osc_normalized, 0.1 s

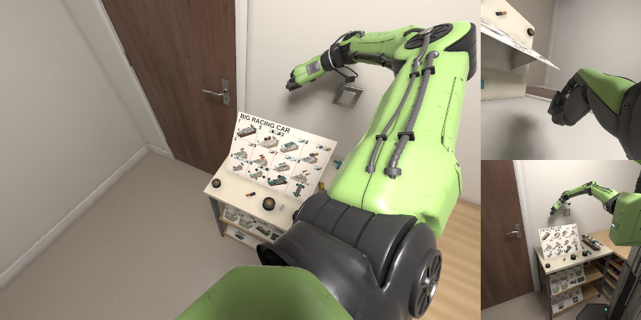R 509 -634 379, 63 -31 -72, 32 94 -13, 26, tips 13 19 124, 15 74 125, 6 45 63, -10 43 56. Base. Head -38 52. Camera 110 -47 755, 48 -38 -79, -61 -79 0

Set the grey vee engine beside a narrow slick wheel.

[0.052, 0.096, 0.071, -0.001, 0.000, 0.068, 0.77, 0.000, 0.000, 0.000, 0.000, 0.000, 0.000, 0.000, 0.000, 0.000, 0.000, 0.000, 0.000, 0.000, 0.000, 0.000, 0.000, 0.000]
